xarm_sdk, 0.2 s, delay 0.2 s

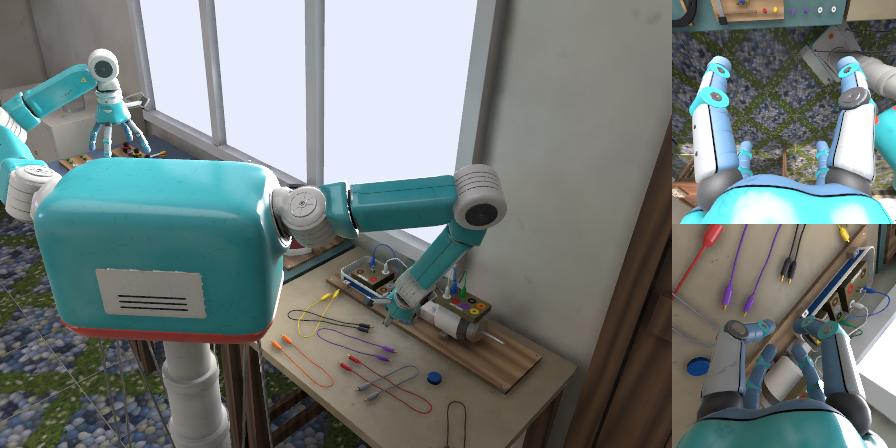R 198 -476 133, 55 12 -83, 69 -62 37, 30, tips 0 -22 124, 22 0 124, 0 22 123, -21 0 123. L 406 259 474, 1 0 -100, 0 -100 0, 126, tips 0 73 123, 73 0 123, 0 -73 123, -73 0 123. Base. Camera -930 -368 1046, 86 4 -50, 5 -100 2
right.set_servo_cartesian([198.5, -475.6, 133.5, 155.8, -25.1, 59.1])
right.set_gripper_position(206)
right.move_thumb(0.0, -22.1, 123.6)
right.move_index(22.0, 0.0, 123.6)
right.move_middle(0.0, 21.8, 123.2)
right.move_ring(-21.4, 0.0, 123.3)
left.set_servo_cartesian([406.5, 259.1, 474.0, 180.0, -0.3, 0.0])
left.set_gripper_position(850)
left.move_thumb(0.0, 72.7, 123.1)
left.move_index(72.8, 0.0, 123.1)
left.move_middle(0.0, -72.8, 123.1)
left.move_ring(-72.8, 0.0, 123.1)
base.move(0.0, 0.0, 0.0)

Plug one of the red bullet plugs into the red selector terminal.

right.set_servo_cartesian([183.6, -440.0, 116.5, 175.1, -36.1, 38.6])
right.move_thumb(0.0, -21.9, 123.7)
right.move_index(22.1, 0.0, 123.5)
right.move_middle(0.0, 21.9, 123.2)
right.move_ring(-22.1, 0.0, 123.3)
left.set_servo_cartesian([406.2, 259.1, 474.1, 180.0, -0.3, 0.0])
